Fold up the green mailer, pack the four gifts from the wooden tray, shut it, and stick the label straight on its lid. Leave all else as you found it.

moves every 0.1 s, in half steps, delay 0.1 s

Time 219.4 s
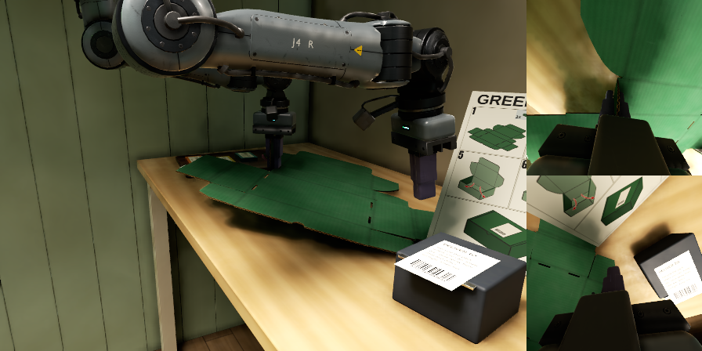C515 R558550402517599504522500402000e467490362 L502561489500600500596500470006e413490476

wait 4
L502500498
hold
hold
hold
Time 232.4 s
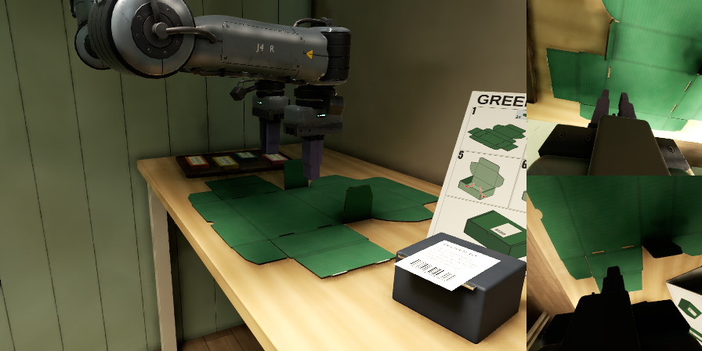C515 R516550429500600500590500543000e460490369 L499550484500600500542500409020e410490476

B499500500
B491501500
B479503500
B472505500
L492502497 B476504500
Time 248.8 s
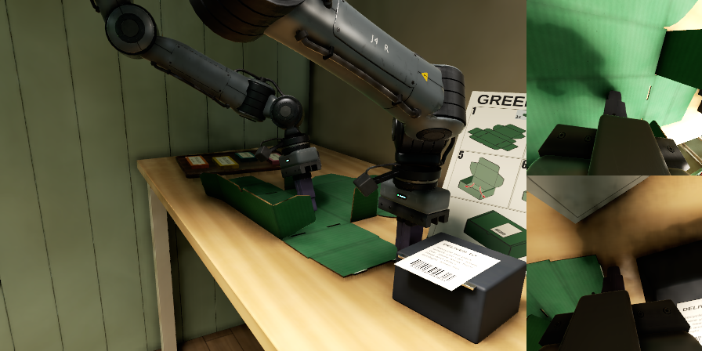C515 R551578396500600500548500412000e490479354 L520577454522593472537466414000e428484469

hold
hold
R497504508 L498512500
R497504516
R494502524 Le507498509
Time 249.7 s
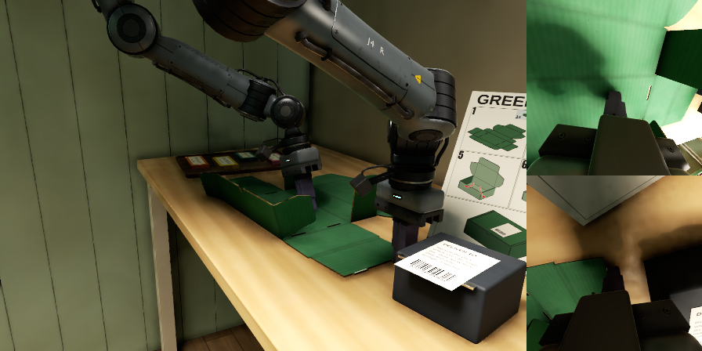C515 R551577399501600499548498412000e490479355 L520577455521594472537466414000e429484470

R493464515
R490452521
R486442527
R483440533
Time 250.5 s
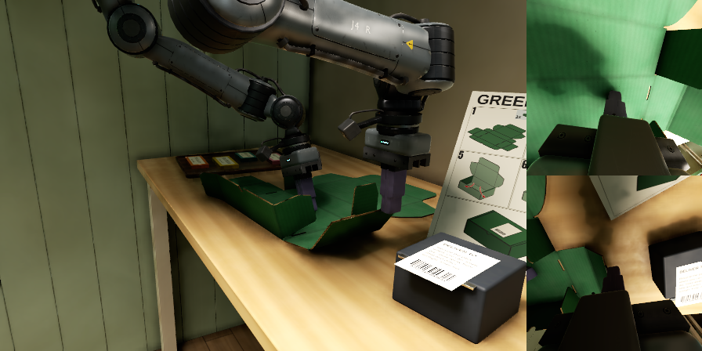C515 R545556409500600500549499413000e482483362 L520577455522594472537466414000e429484470

R474472544e465512549
R495504510e481508512
R517536471
R529550448500500500500
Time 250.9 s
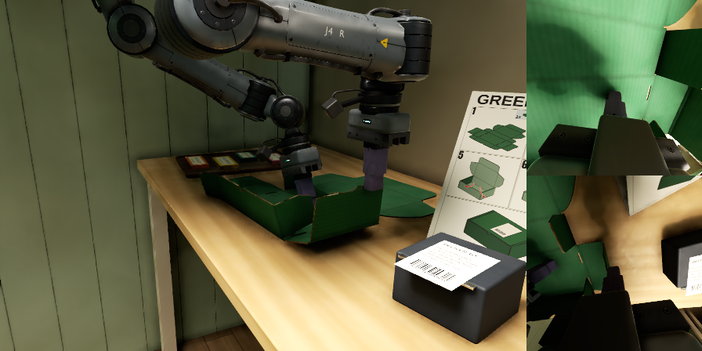C515 R543554414500600500549500413000e480484364 L520577455522594472537466414000e429484470

R527554450
R522560456
R520558460
R520530462
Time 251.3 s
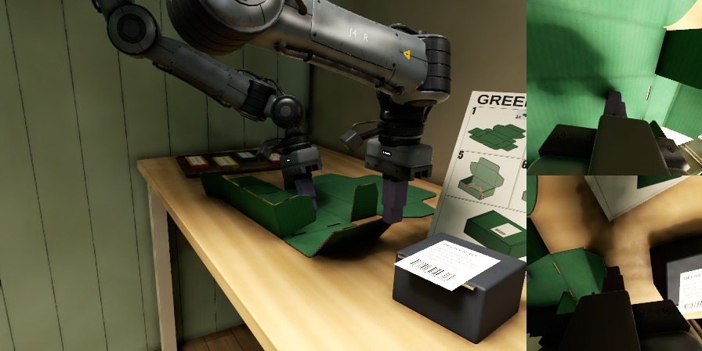C515 R549566403500600500549500413000e486481356 L520577455522594472537466414000e429484470

R517494467 L496510498
R512446481504500500500 L498502500
R498416502506500499500 L498490502e493502507
R479424532508500499500 L492456517504498498500
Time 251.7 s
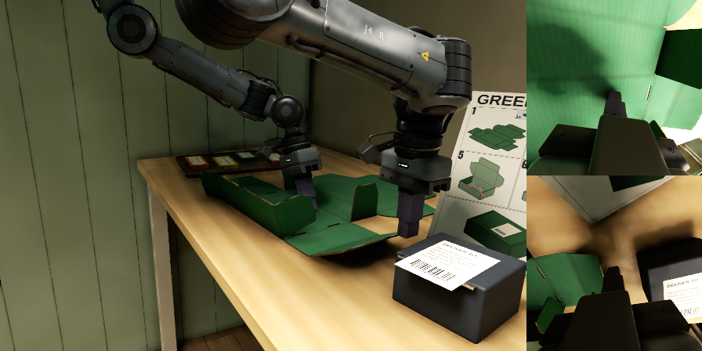C515 R552560398500600502549502413000e484482355 L520576455522594472537466414000e428484471

R462448561508498499500e457520556 L483424535506496499500
R450472582506498499500e453518556 L474412540508496499500
R444490587506500501500 L470414541508496499500
R446496589508500499500 L456426538508498499500
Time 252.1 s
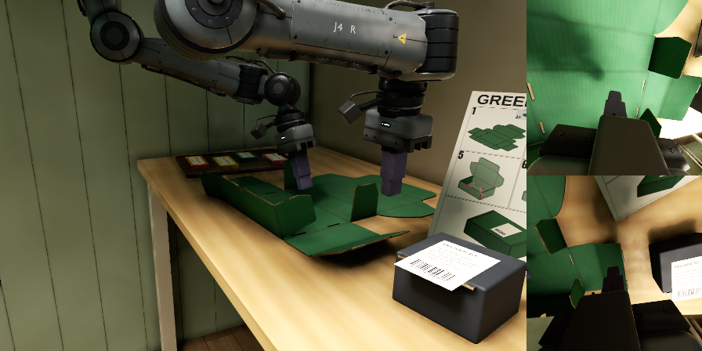C515 R543550412502600508550506414000e475486366 L516560462524595478539470413000e416488469

R446498589508500499500 L434446536508498499500
R442498591508500499500 L413474532508496499500
R442502591508500499500 L401496527508496499500
R444514585508498499500 L398504523506496501500
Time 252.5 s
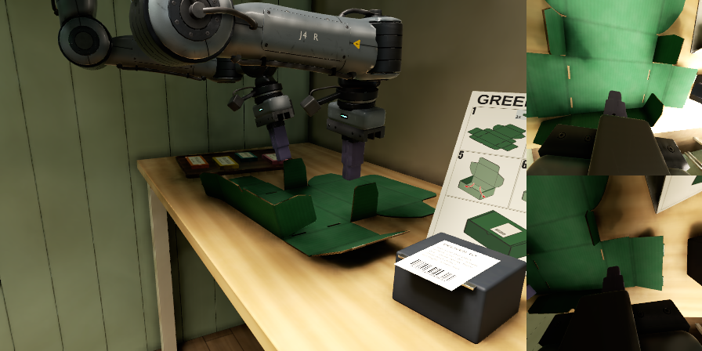C515 R531550432503599514550510414000e469487369 L501550469526595484540474412000e397490467

R447530579508498499500 L400506521506496499500
R447548570508500499500 L402506521508498499500
R450564562508500499500 L402506521508498499500
R457580548508500501500 L402508515508496499500
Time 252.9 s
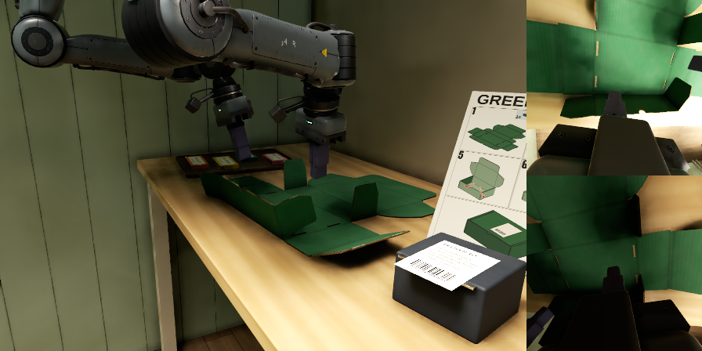C515 R519558449503598519551515415000e471487368 L479551474527596490542479412000e374487469

R471586533 L405516509508496499500
R486572517502500498500 L422540497508496499500e423466555
R497554506 L445566487506496499500e457476556
R502536496 L471586487506498499500e496494546
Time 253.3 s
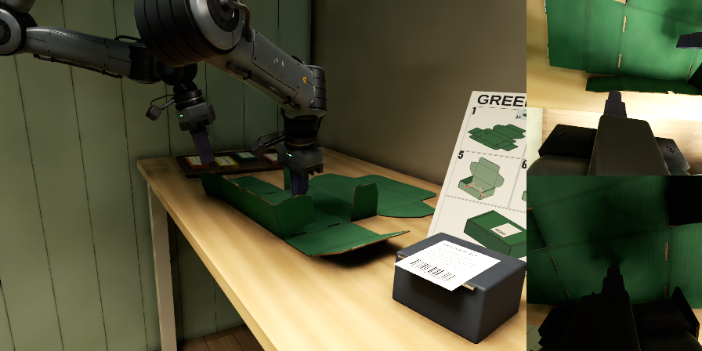C515 R513574456503598522551517416000e474485372 L460558475528596497545484412000e358480480

R498524496 L490590499508498499500e520506526
R498514498 L500558502506498499500
hold
hold
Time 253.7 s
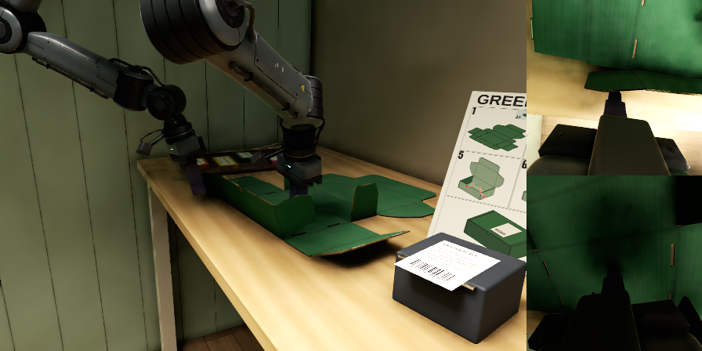C515 R514577455503598522551517416000e474485373 L458573474529596501546487412000e361481484

hold
L498500500
hold
L498500502
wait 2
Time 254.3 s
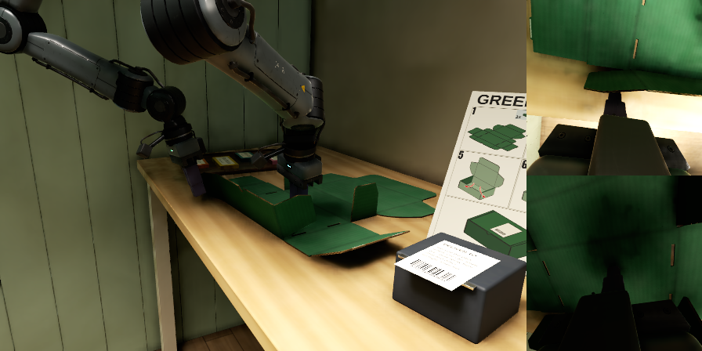C515 R514577455503598522551517416000e474485373 L458573474529596501546487412000e360481484

hold
L513492529
L531486555500498500500
L551482557
L561482540
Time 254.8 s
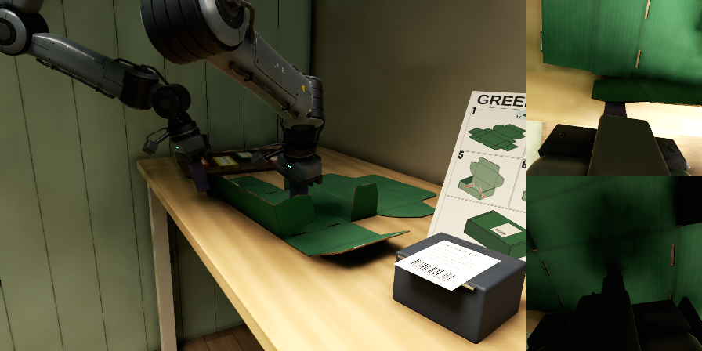C515 R514577455503598522551517416000e474485373 L463571481529596501547487412000e365483484

L569482516
L573482495
R496514498 L567488466
L553492449
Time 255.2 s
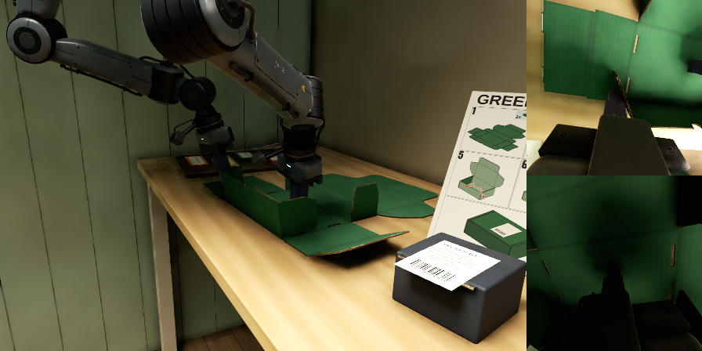C515 R514577456503598522551517415000e474485373 L478567483529596501547487412000e377487483

L530500436
L512506433
L495510443
L489506461
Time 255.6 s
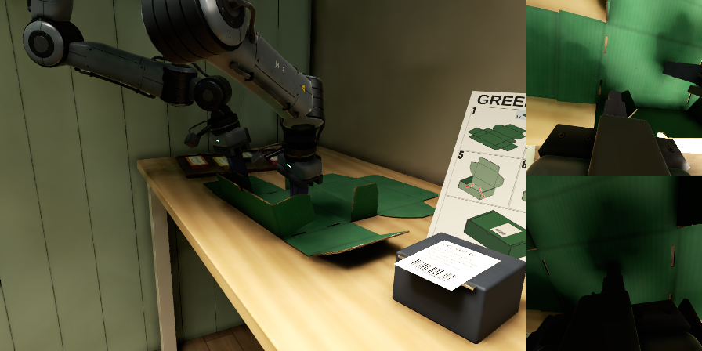C515 R514577456503598522551517416000e474485373 L484568469529596501547487412000e382488482

L492504481
L496502498
L502496518
L507492537
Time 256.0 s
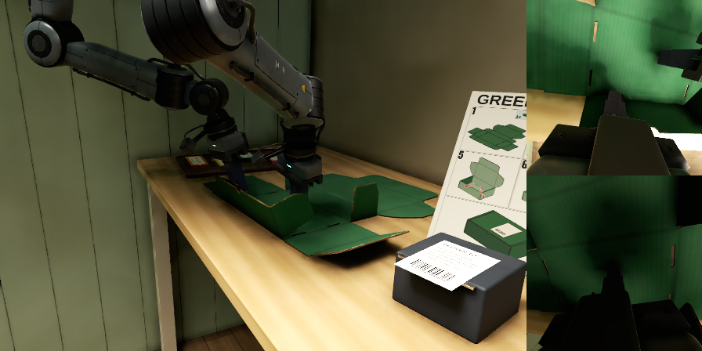C515 R514577456503598522551517416000e474485373 L483568466529596501547487412000e381488482

L504492545
L496496546
L488498545
L480498546
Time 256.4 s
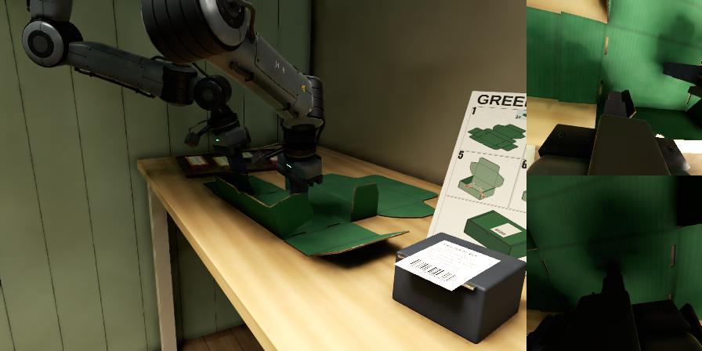C515 R514577456503598522551517416000e474485373 L483567476529596501547487413000e380488482

L466494561499500506500e480496504
L461488579499500510500
L470492592499498514500
L483502595498498518500
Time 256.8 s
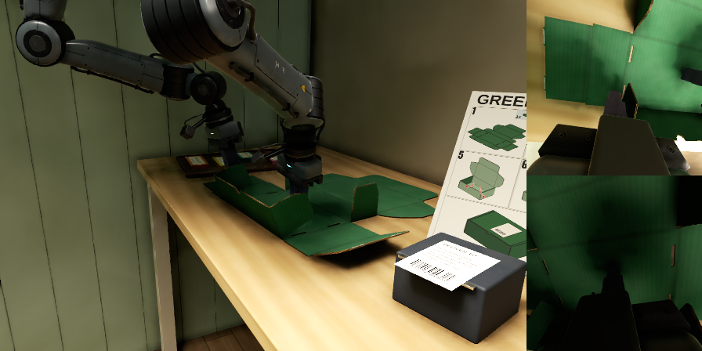C515 R514577456504598522551517416000e474485373 L476565491524597501547489413000e378488481

L497508598500498518500
L501512599500500518500
L503512599498500520500
L503516597498498520500
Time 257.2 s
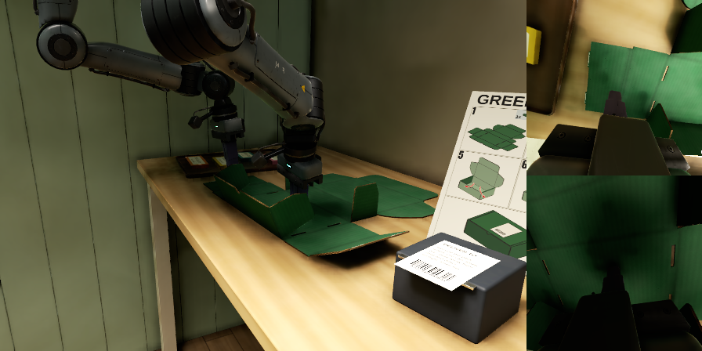C515 R514577456504598522551517416000e474485373 L476567512511599500549495413000e392489484

L502532587501498516500
L499546572501500510500
L500540542501500506500
L499528516
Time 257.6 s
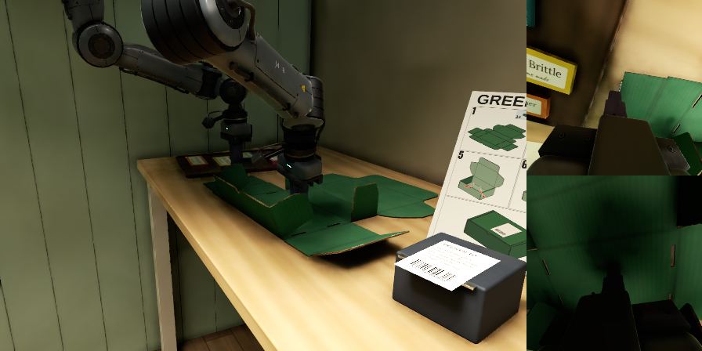C515 R514577456503598522551517416000e474485373 L477575530500600500550499413000e403487495

L498520502
L496514502
L500506500
hold
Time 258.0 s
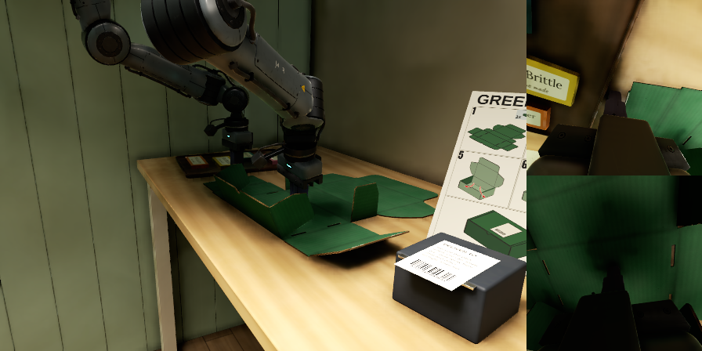C515 R514577456504598522551517416000e474485373 L477578531500600500550500413000e404487496

hold
L505504494
R496512500 L511502487
L516502481
L516500483
L509492489
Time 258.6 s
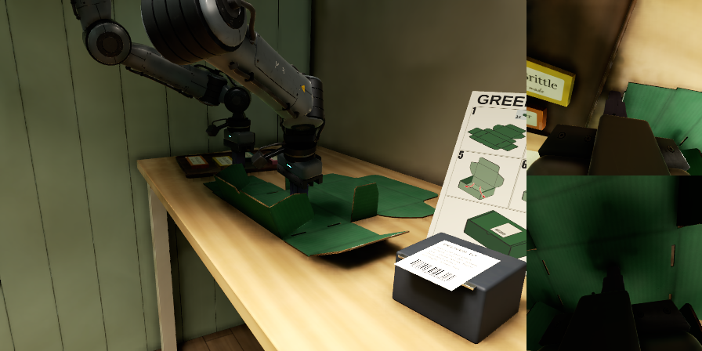C515 R514577456504598521551517415000e474485373 L479578529500600500550501413000e405487495

L505482494500502500500
L505470490
L507462489
L510452481
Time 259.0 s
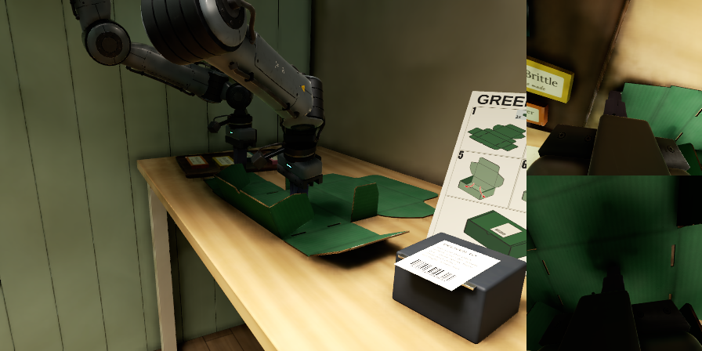C515 R514577456504598521551517415000e474485373 L479573528499600501549501413000e404487493

L512444475
L517442467
L519444464
L522450458
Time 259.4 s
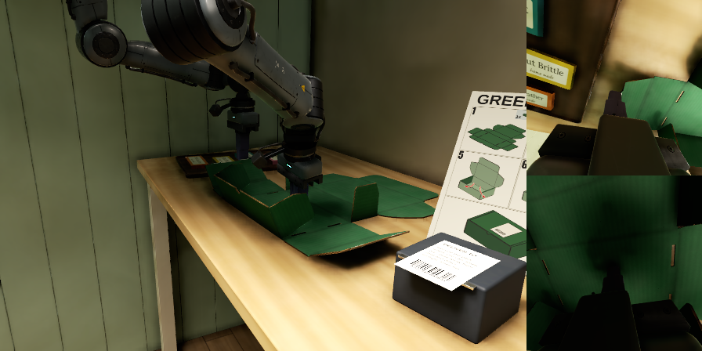C515 R514577456504598521551517415000e474485373 L482561523499600501549501413000e405489486

L524454456
L527460450
L524470458
L503504494
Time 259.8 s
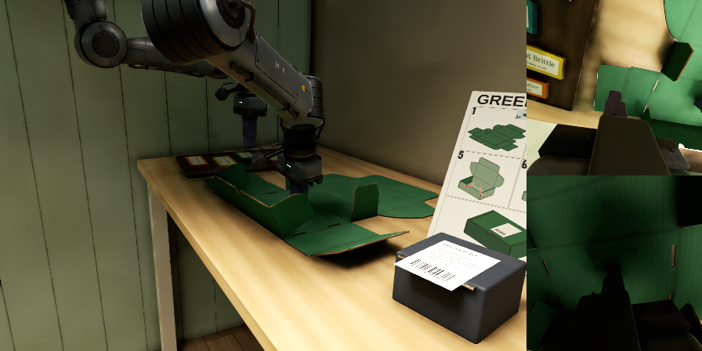C515 R514577456504598522551517415000e474485373 L488551513500600500549501413000e408489479

L481536532
L469552549
L472554548
L474558546
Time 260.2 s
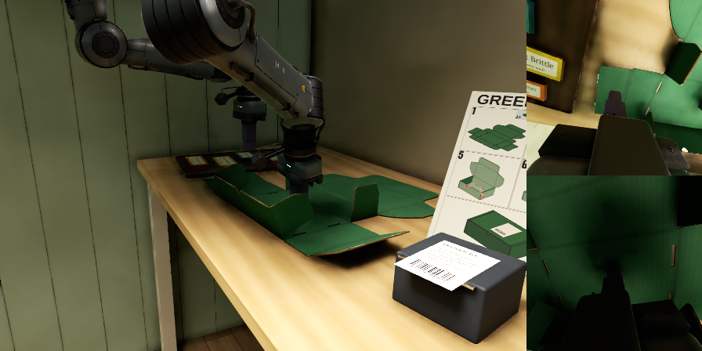C515 R514577456504598522551517415000e474485373 L484559519499600500549501413000e405489486

L474556542
L476528538
L479492532500502498500
L488458519498508500500
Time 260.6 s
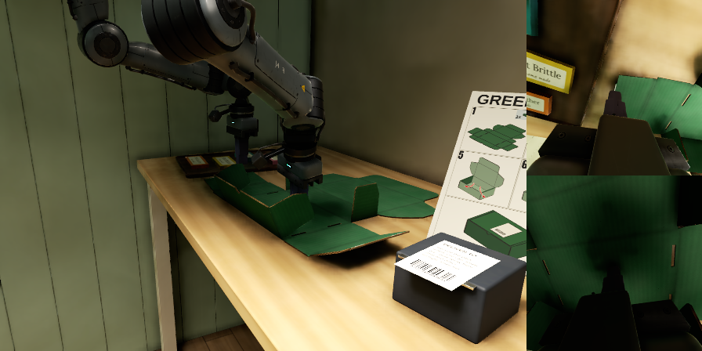C515 R514577456504598522551517415000e474485373 L479567528500600500549500413000e404488491

L495438506498516502500
L504440496498524502500
L509454493496532502500
L519466486496536502500
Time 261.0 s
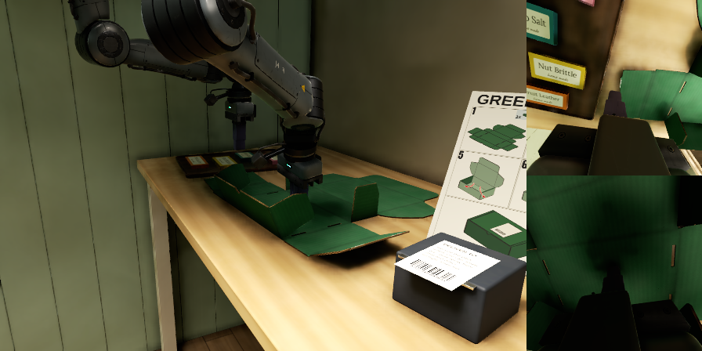C515 R514577456504598522551517416000e474485373 L479556529499600499536499407000e408489485

L528476480496536502540
L532488475496534502540
L532494475496534502540e537490511
L532498475496536502540e539488514
